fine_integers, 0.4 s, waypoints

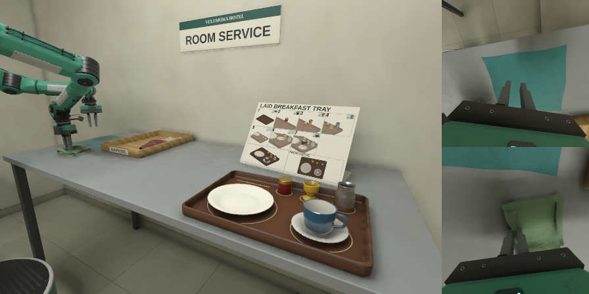R 487 8 22, 1 -7 -100, 19 -98 7, 9. L 701 124 106, -1 -1 -100, 94 -34 -1, 21. Base. Camera -118 -1288 335, 83 49 -25, 51 -86 0
48691,790,2194,30590,2896,129,853,70073,12354,10592,25702,18061,-165,2063,0,0,0

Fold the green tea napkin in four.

48820,177,4802,30703,2754,128,518,70044,12378,10632,25698,18063,-159,2063,-9,36,-1
